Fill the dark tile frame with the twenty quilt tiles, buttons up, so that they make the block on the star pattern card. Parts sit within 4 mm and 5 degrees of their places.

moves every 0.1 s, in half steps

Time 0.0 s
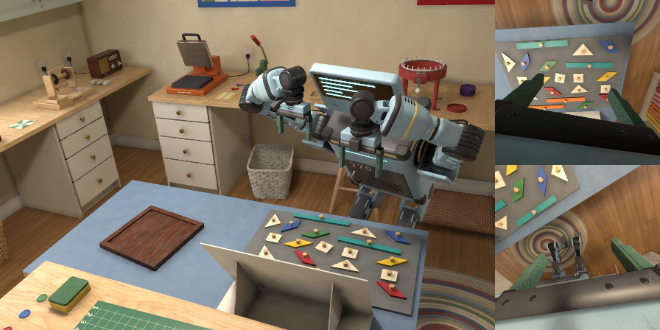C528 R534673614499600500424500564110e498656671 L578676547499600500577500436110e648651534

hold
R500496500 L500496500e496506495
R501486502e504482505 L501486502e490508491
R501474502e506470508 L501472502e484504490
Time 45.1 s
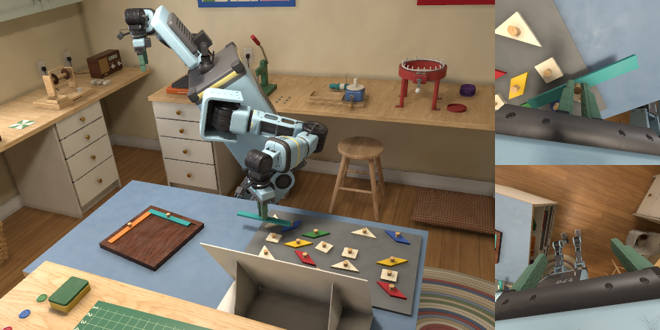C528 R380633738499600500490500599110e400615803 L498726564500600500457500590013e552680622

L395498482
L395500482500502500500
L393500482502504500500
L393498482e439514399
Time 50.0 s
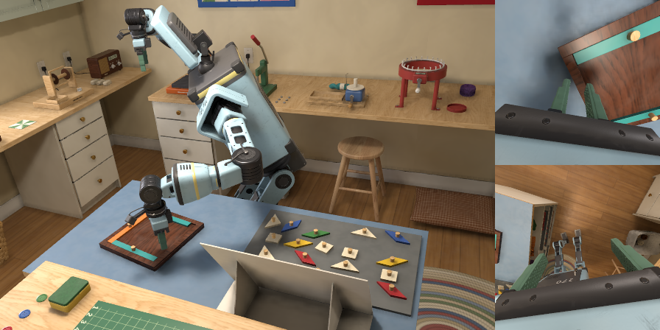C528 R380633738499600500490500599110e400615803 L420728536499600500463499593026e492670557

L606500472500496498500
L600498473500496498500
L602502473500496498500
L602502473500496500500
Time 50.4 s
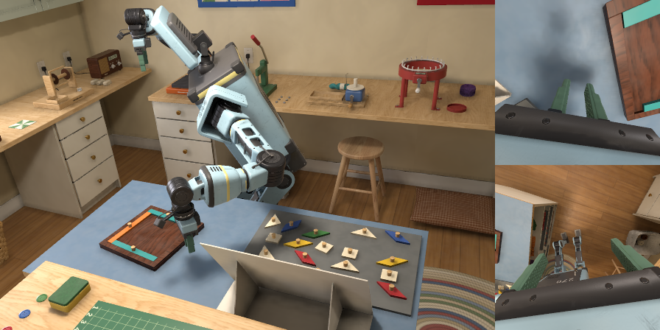C528 R380633738499600500490500599110e400615803 L443728530499600501460499592026e509678565

L602502473500496500500
L604500473500496498500
L602500473498496498500e552502538
L600500473498496500500e550494538
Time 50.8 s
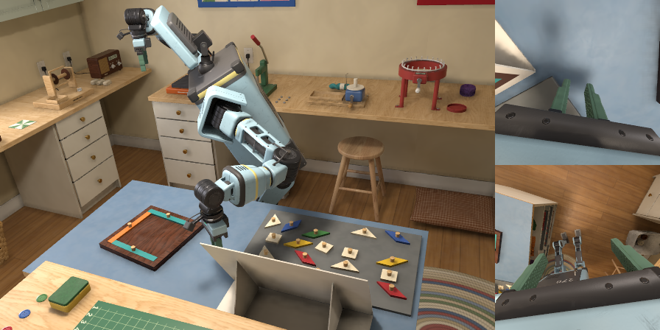C528 R380633738499600500490500599110e400615803 L466728525499600500457500590026e522681574

L600500473500496500500e542496535
L602502473500494500500
L602502473
L604500473500496498500
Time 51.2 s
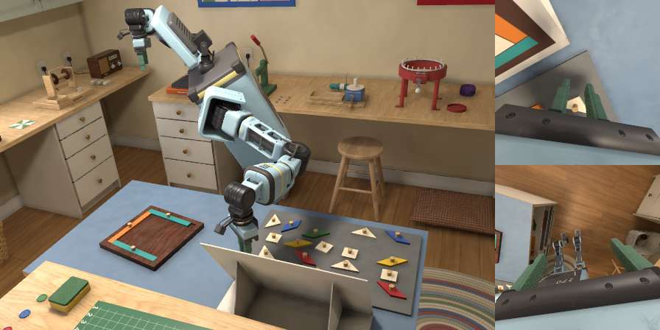C528 R380633738499600500490500599110e400615803 L488729519499600500454499589026e531680582

L602500473500496498500
L600500473500496500500
L604502473500496500500
L602500473498496498500e509492507
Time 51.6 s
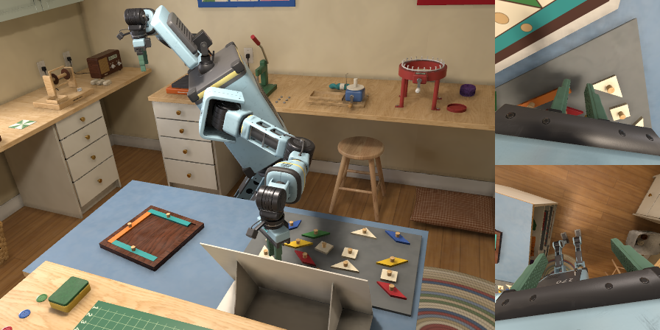C528 R380633738499600500490500599110e400615803 L511729513499600501452499588026e535678585

L602500473498496498500e504496502
L600500473500496500500
L593502474500496500500
L581504479498496498500
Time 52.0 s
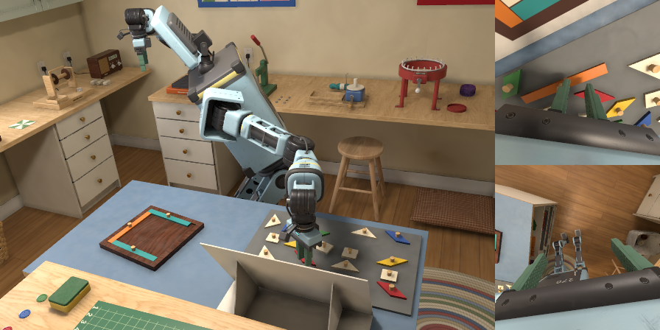C528 R380633738499600500490500599110e400615803 L532730507499600501449499586026e535675584

L564510483498496498500
L538516488
L517520494
L504514496
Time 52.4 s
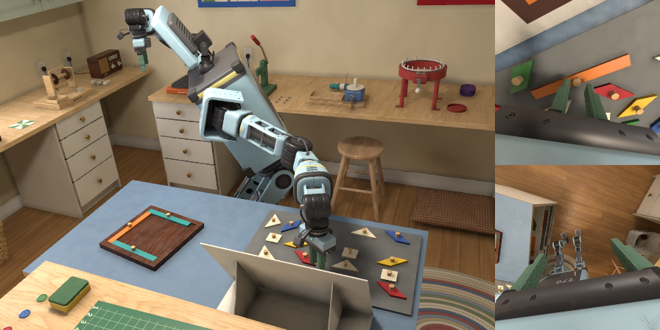C528 R380633738499600500490500599110e400615803 L540733505500600500448500585026e533675582

hold
L500502500
hold
L500500500
hold
L500504500
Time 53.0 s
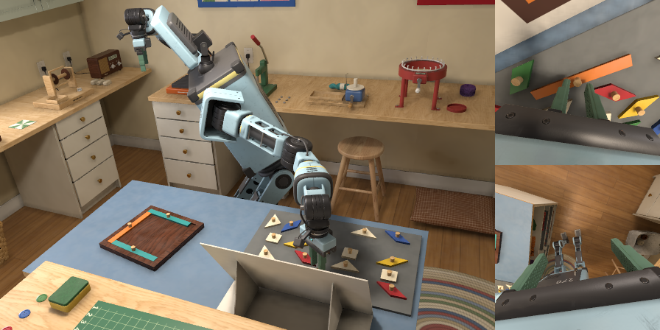C528 R380633738499600500490500599110e400615803 L540733505500600500448500585026e533675582

L500514500
L500520498
L500522498
L500518500
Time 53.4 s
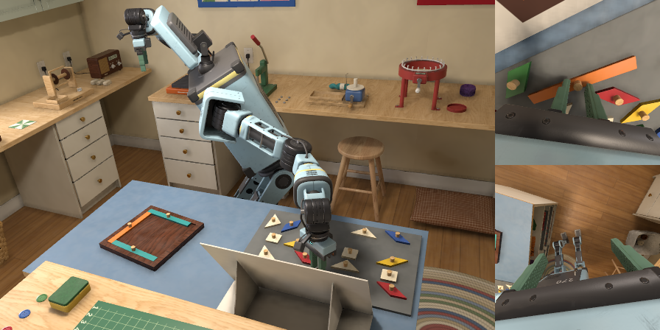C528 R380633738499600500490500599110e400615803 L540737505500600500448500585026e532677582

L500510500
L500504500
hold
L500500500500500500474
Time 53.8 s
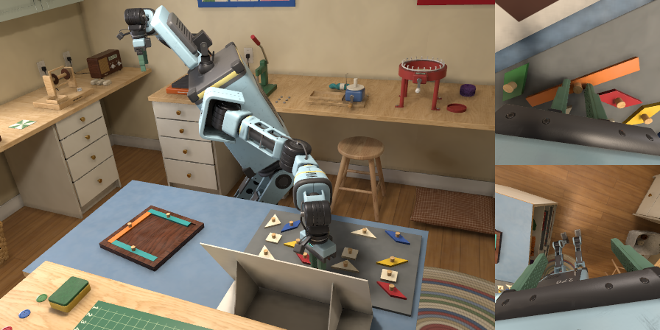C528 R380633738499600500490500599110e400615803 L540739505500600500448500585026e532677581

hold
hold
hold
hold
hold
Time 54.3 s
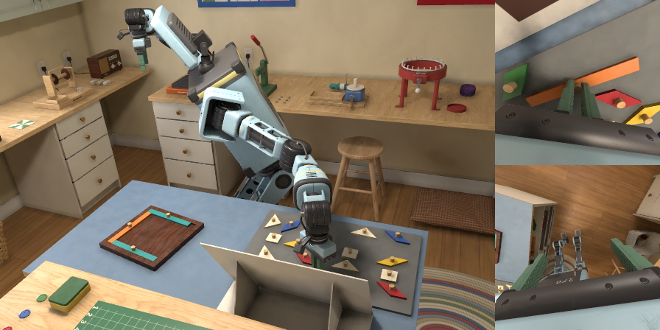C528 R380633738499600500490500599110e400615803 L540739505500600500448500585013e532677581

L500480500
L496460502500496500500
L479448512500486500500e517488514
L455448521500478500500e520496518
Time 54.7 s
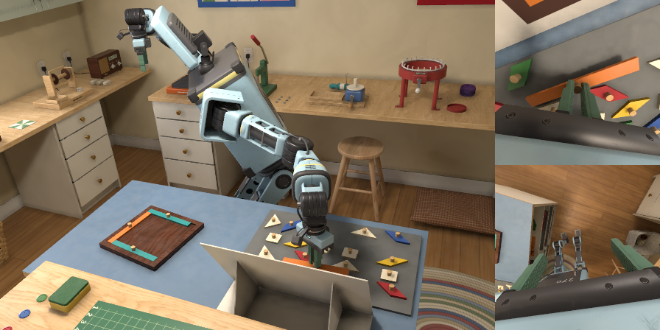C528 R380633738499600500490499599110e400615802 L537730507500600500442500581013e534675583

L430466530500472500500
L411488540500468502500
L402500545502468502500
L398500545502468502500
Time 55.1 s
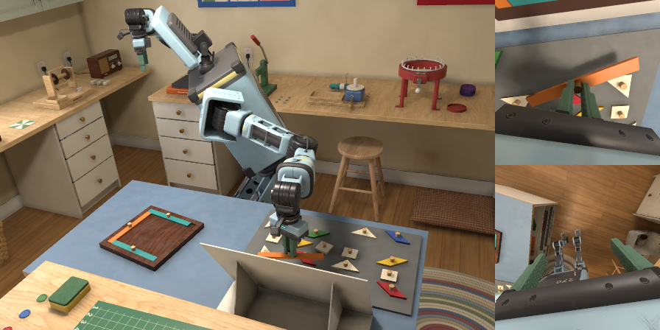C528 R380633738499600500490499599110e400615802 L517727515500600499425500566013e538677589

L401500543502468502500e497524506
L401500543502466500500e492528501
L401500543500466500500e487528494
L399498543500468502500e489506489
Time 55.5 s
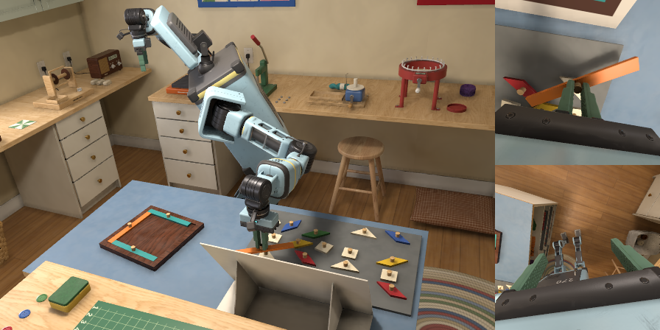C528 R380633738499600500490499599110e400615803 L498726523500600499412501547013e537682589

L400498545502468502500e488490481
L402500545502468500500e483496476
L403500543500468500500
L401498543500468502500
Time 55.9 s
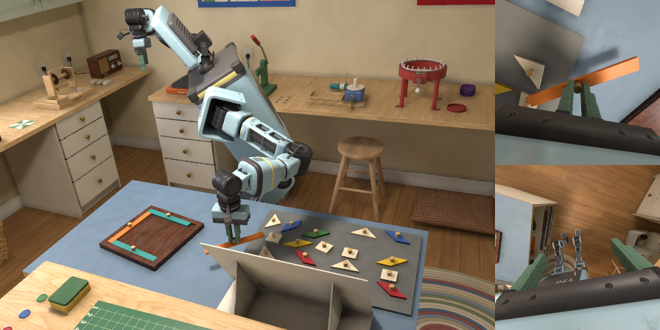C528 R380633738499600500490499599110e400615803 L474726534500600499402500522013e533682585

L403498541502468502500e468484460
L401498543502466500500e463474454
L402500545500466500500
L403500543500468502500
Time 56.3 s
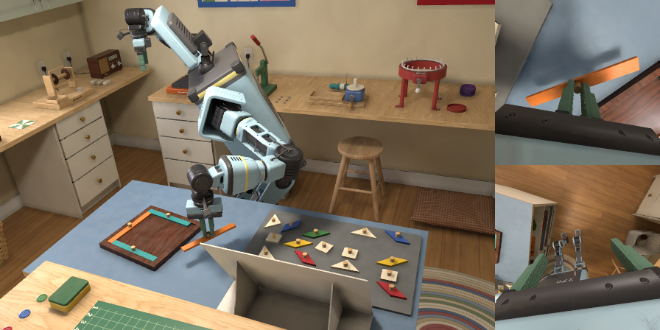C528 R380633738499600500490499599110e400615802 L452725544500600499400500497013e524679575

L403498541500468502500
L403498543500468500500
L405498544500468500500
L409502540500470500500
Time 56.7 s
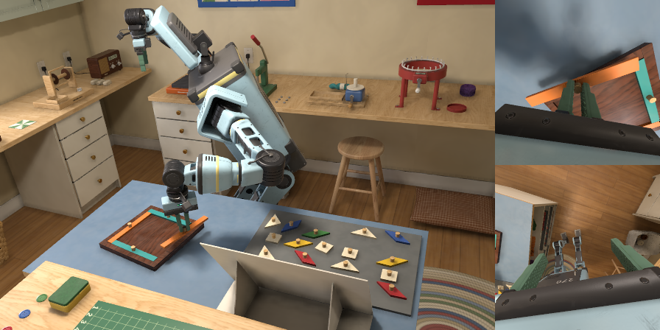C528 R380633738499600500490499599110e400615803 L431725553500600499404500473013e509677565

L430518530502476502500
L456534519502484502500
L481538508500492502500
L496532504
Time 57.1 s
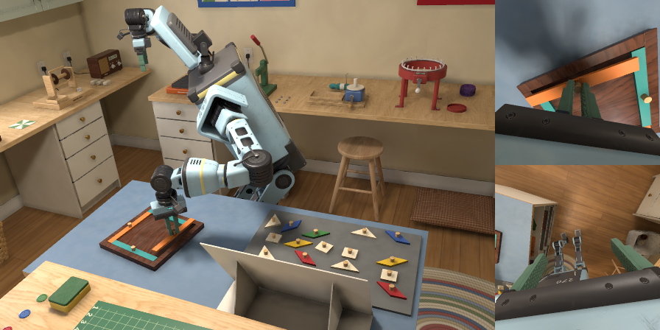C528 R380633738499600500490499599110e400615803 L423732557500600500407500463013e500674560

L500518500
L500504500500500500500
L500500500
hold
hold
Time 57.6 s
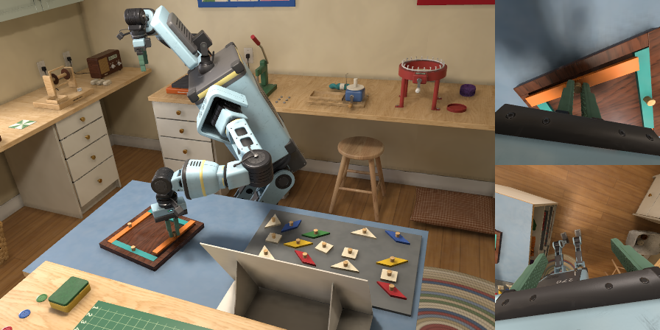C528 R380633738499600500490500599110e400615803 L422733557500600500407500463013e500675560

L500500500502498498500
L500502498504498496500
L500506498504498496500
L502510498504498498500
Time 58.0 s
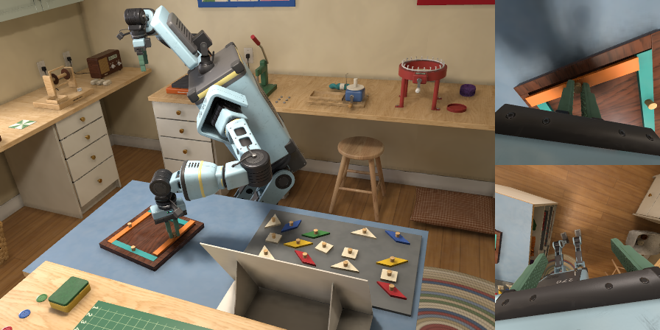C528 R380633738499600500490500599110e400615803 L422734557502600502407502462013e498674560

L502508496
L503504494
L500506496498500502500
L500508500496500504500
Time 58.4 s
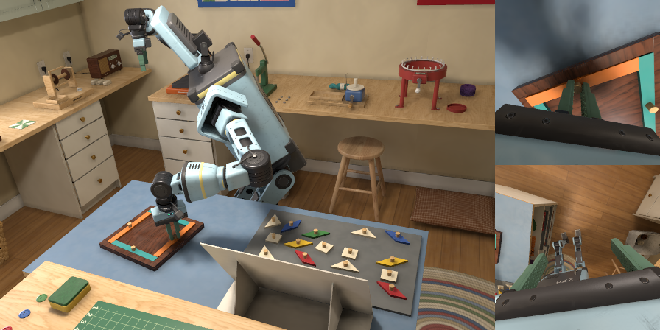C528 R380633738499600500490500599110e400615803 L423736556501600502408501462013e499674560

L500506500496500502500
L500504500498500502510
L500502500498500500508
hold
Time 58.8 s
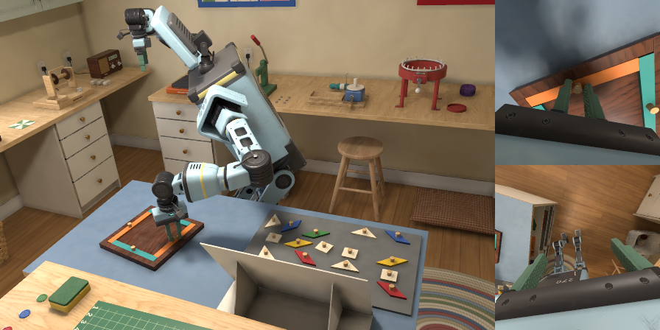C528 R380633738499600500490500599110e400615803 L423737556500600500408500462022e500675560

hold
hold
hold
L502482500
L506464501500504500500
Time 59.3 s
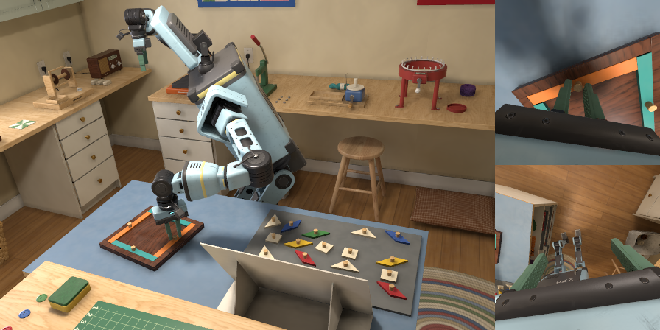C528 R380633738499600500490500599110e400615803 L423734556500600500407500462021e500675560

L532460500500512502500
L563468495500518500505
L589482494500522500500
L599496495500526500500e590522556
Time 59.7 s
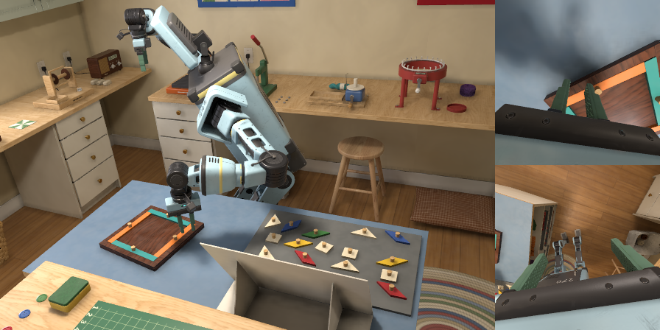C528 R380633738499600500490500599110e400615803 L438728555499600500403499476026e512680567

L605500496500528500500e586510562
L605500494500526498500
L605502494500526498500
L605502494500526500500
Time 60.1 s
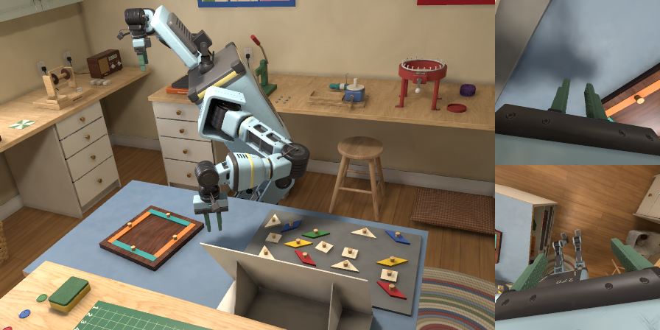C528 R380633738499600500490500599110e400615803 L459728554500600500400500494026e531682582

L603500493500526500500
L605500494500528500500
L605502494500528498500
L603502495500526498500
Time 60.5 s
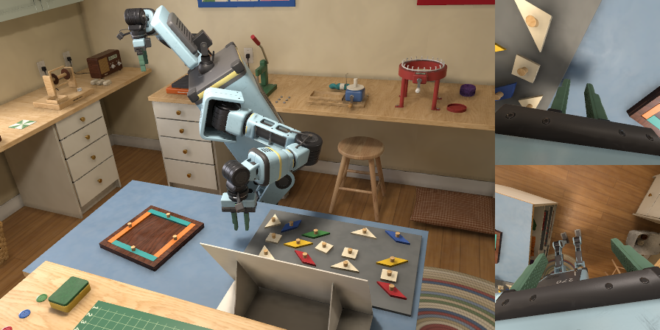C528 R380633738499600500490500599110e400615803 L485729553500600500401500517026e544680599

L601502495500526500500
L597502495500524500500
L583504495500522500500
L567510495500518500500
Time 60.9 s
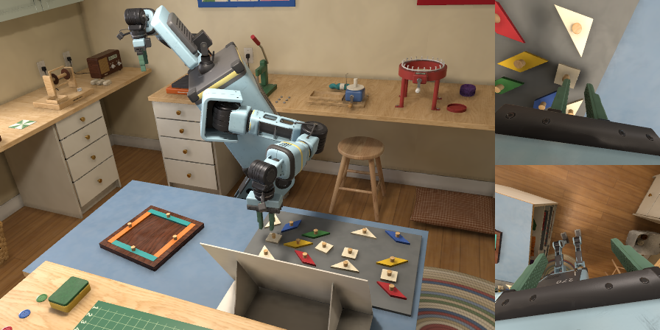C528 R380633738499600500490500599110e400615803 L505730552499600500406499534026e551676613

L539518496500512500500
L518522498500506498500
L506514501
hold
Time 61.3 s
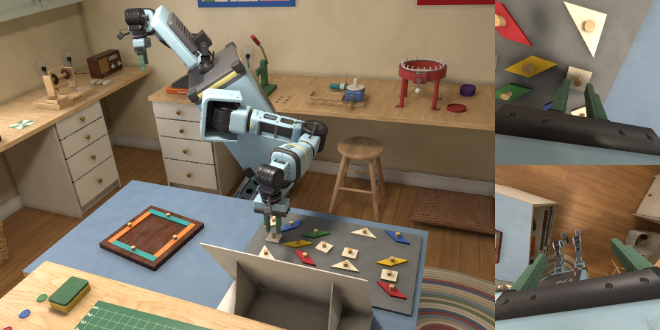C528 R380633738499600500490500599110e400615803 L509733552500600500408500538026e552677616

L500500500
hold
L500502500
L498510500
L498518498
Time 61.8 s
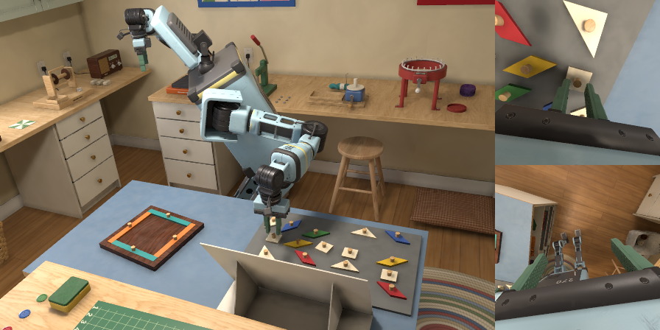C528 R380633738499600500490500599110e400615803 L509734552500600500407500538026e551677616

L500522498
L500522498
L500514500
L500506500
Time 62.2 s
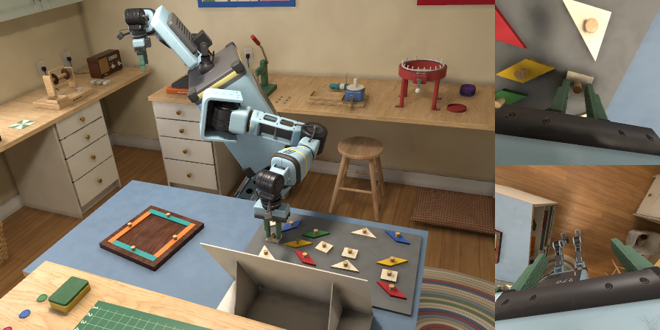C528 R380633738499600500490500599110e400615803 L509738551500600500407500538026e551679616

hold
hold
L500500500500500500474
hold
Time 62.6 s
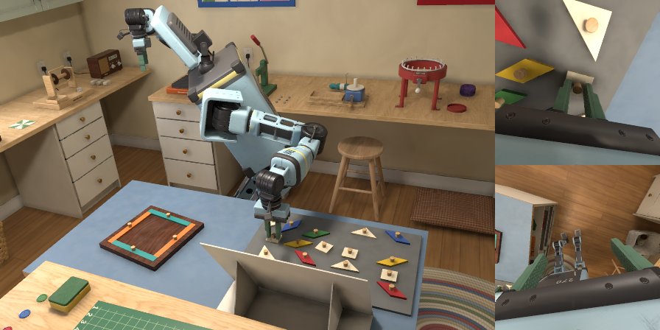C528 R380633738499600500490500599110e400615803 L509739551500600500407500538016e551679616

hold
hold
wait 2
L500482500
L498462500
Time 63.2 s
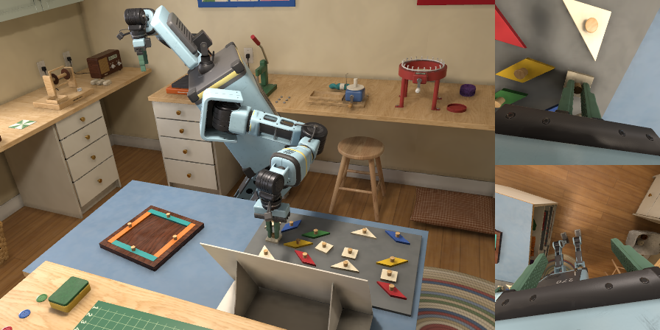C528 R380633738499600500490499599110e400615803 L509737551500600500407500538013e551678616

L481448504500502500500
L459446507
L430464510500502500500
L410488516500504500500
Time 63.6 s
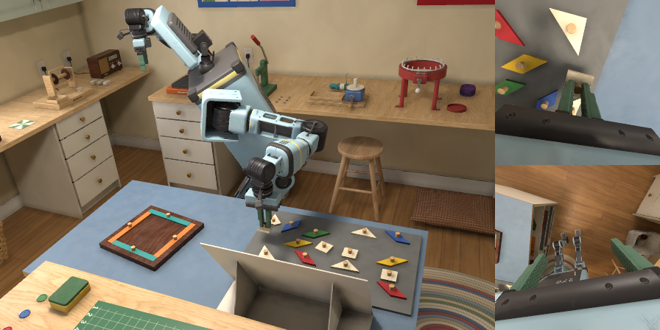C528 R380633738499600500490500599110e400615803 L500727553500600500408500539013e551674611

L401498517
L399500517502504500500
L399498519
L399498521500502502500
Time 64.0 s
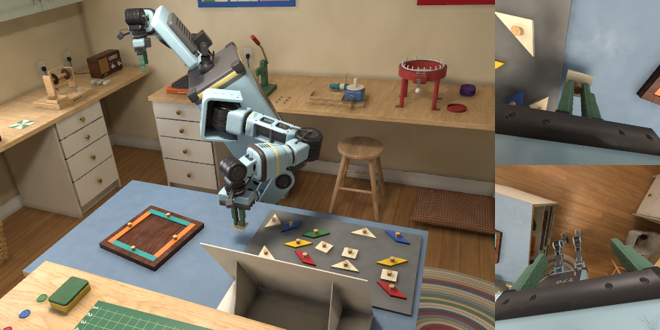C528 R380633738499600500490499599110e400615803 L478726557500600500409500542013e543676596

L399498523500504502500
L401498525
L404500528500504500500
L402500531
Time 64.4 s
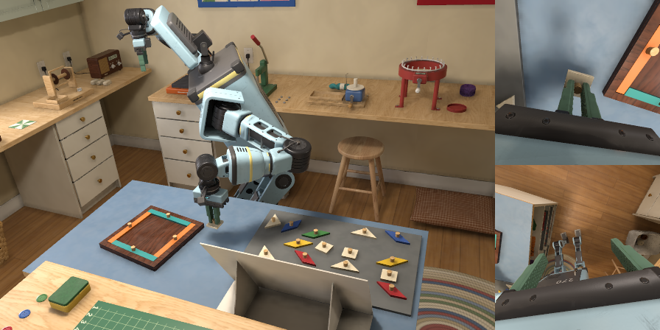C528 R380633738499600500490499599110e400615803 L456726562500600500410500544013e531677580

L402498533500504500500
L405498536
L407498540502502502500
L409498542502504502500
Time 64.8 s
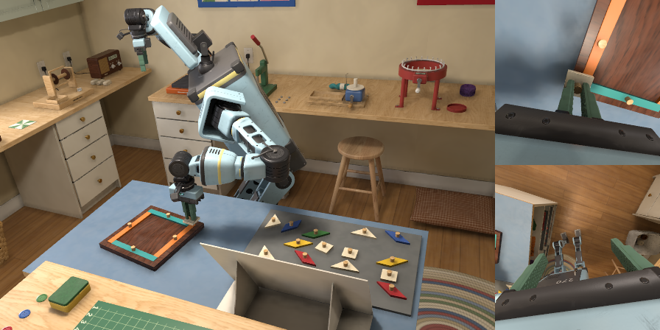C528 R380633738499600500490499599110e400615803 L437726569500600500411500546013e511675565

L406498546
L408498548500504500500
L410498548
L412498549500502502500
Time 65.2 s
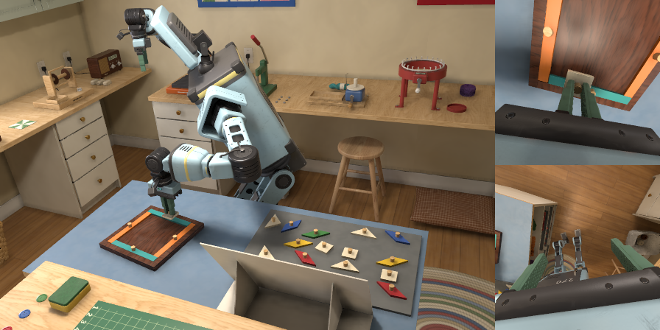C528 R380633738499600500490499599110e400615803 L414725580500600500412500548013e487666556

L412498549500504502500
L418504545
L440520534502502500500
L464536520e449490506
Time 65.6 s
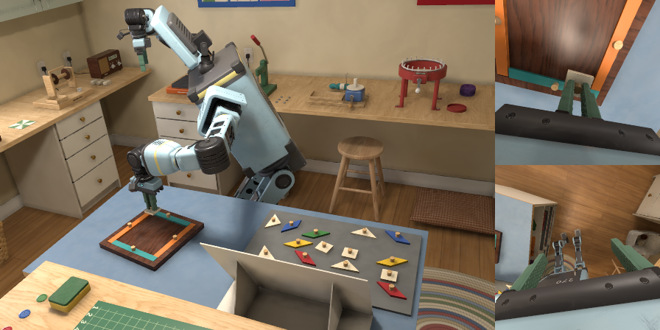C528 R380633738499600500490499599110e400615803 L397727590500600500413500550013e464657555

L483536508e473502505
L496530502e490506503
L500516500e498504500
hold
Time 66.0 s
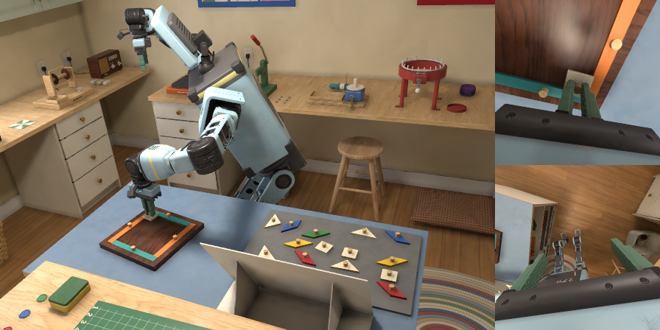C528 R380633738499600500490500599110e400615802 L395733591500600500413500550013e460657555

hold
hold
L500504498
L500508498
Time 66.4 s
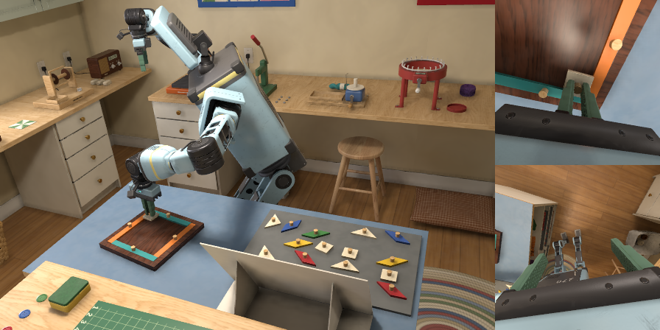C528 R380633738499600500490500599110e400615802 L395733591500600500413500550013e460657555

L500512498
L500512500
L500510502
L500508504
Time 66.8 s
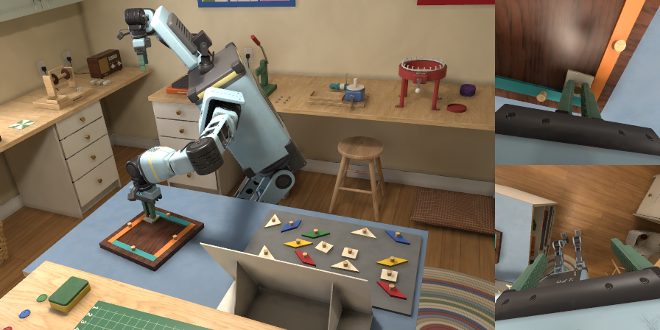C528 R380633738499600500490500599110e400615802 L395736591500600500413500550013e459657555

hold
L500502502500500500510
L500500500500500500508
L500500500
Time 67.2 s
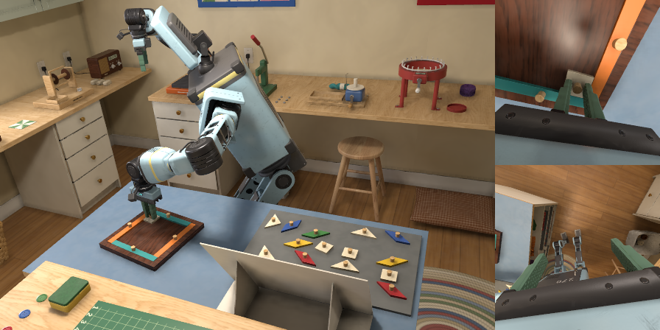C528 R380633738499600500490500599110e400615802 L395736591500600500413500550021e459657556

hold
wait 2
L500480500
L506462497500502500500
L532460485500504500500
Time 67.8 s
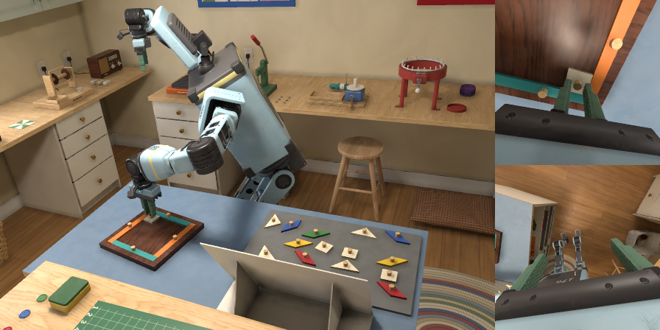C528 R380633738499600500490500599110e400615802 L395732591500600500414500550021e461657555

L561468473500508500505
L585482463500510500500
L595494458500510500500e626548508
L597500457500510500500e626546522
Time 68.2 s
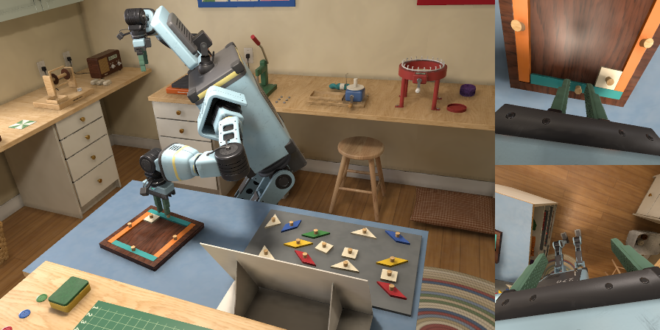C528 R380633738499600500490500599110e400615803 L412728584499600500417499556026e484665555

L602502455500512500500e627544536
L599502457500512500500
L599502457498510498500
L599500457498510498500
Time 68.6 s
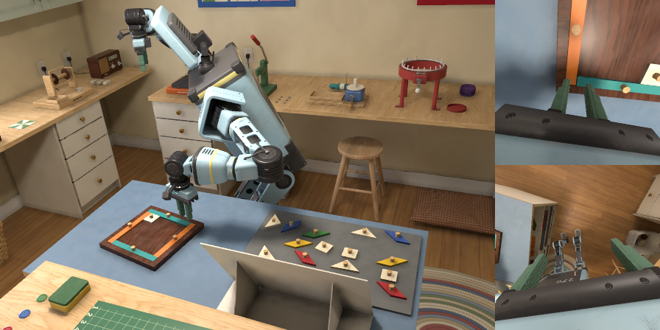C528 R380633738499600500490500599110e400615803 L434728574499600500422499563026e511674565

L599502457500512498500
L599502457500512500500e591502572
L599500457500510500500
L599500459500510498500
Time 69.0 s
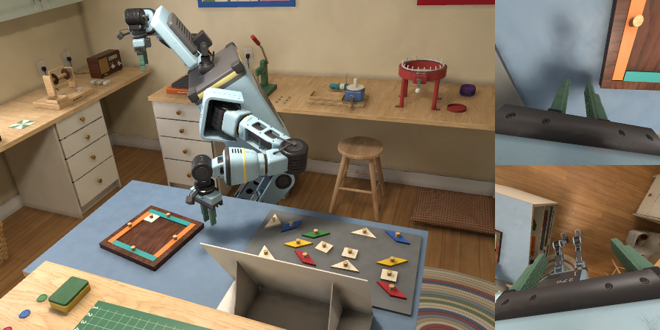C528 R380633738499600500490500599110e400615803 L457728564499600501428499569026e532676581

L599502459498512498500
L601500459498512500500
L601500461500510500500
L601500461500510500500e533514564
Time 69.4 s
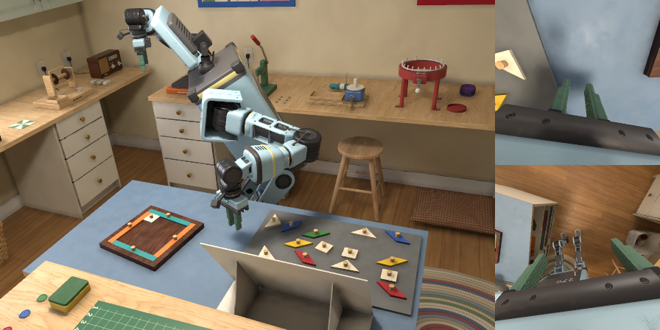C528 R380633738499600500490500599110e400615803 L479729556499600500434499575026e544675597

L601500461500512500500e524522557
L601502463500512498500
L601502465500512498500
L603500465498510500500
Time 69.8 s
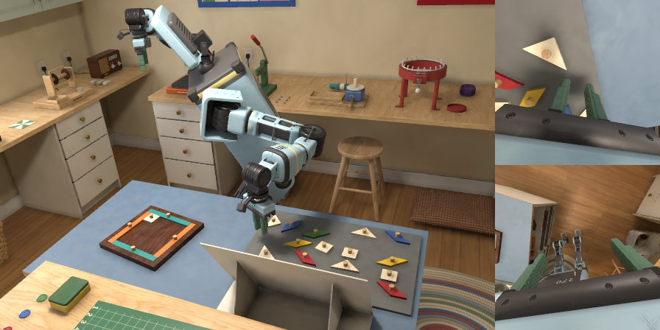C528 R380633738499600500490500599110e400615803 L501729547499600501441499581026e549676608

L603500465498510500500
L601500465500512498500
L603500465500512498500
L603500465498510500500
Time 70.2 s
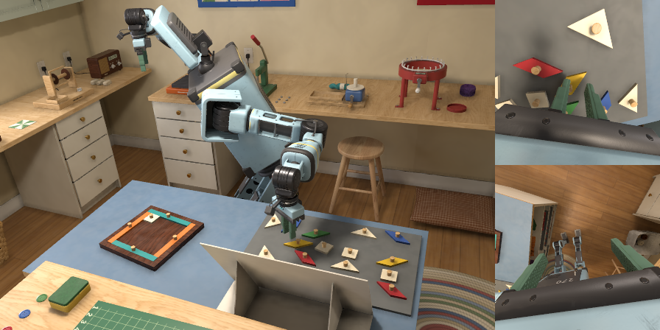C528 R380633738499600500490500599110e400615803 L524729540500600501448499585026e551672612

L602500467498510500500e496514496
L604500467500512498500e491526487
L602502467500512498500
L600502467500510500500
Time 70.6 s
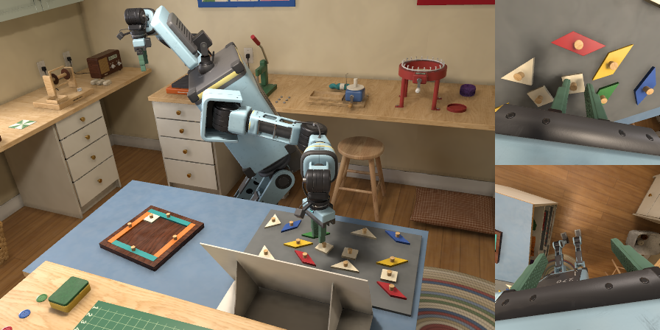C528 R380633738499600500490500599110e400615803 L544729534499600501454499589026e550674609

L596500468498510500500
L582504471498510498500
L565510475500508498500
L540516484
